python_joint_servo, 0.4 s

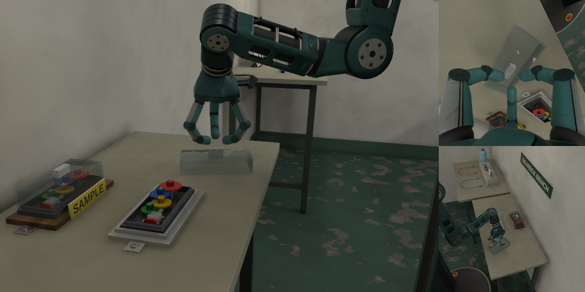R joints -32 0 107 -42 -104 -99, 364 93 61, 0 0 -100, -49 87 0, 29, tips 0 -23 136, 20 12 136, -20 11 136. Torso joints 739. Base. Camera 37 798 315, 39 -86 -32, -91 -41 1
arm.servo_j([-0.555, -0.008, 1.863, -0.725, -1.814, -1.722])
arm.gripper.move(0.029)
arm.move_thumb(0.000, -0.023, 0.136)
arm.move_index(0.020, 0.012, 0.136)
arm.move_middle(-0.020, 0.011, 0.136)
torso.move(0.739)
base.move(0.000, 0.000, 0.000)

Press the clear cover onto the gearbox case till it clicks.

arm.servo_j([-0.559, -0.014, 1.836, -0.720, -1.791, -1.696])
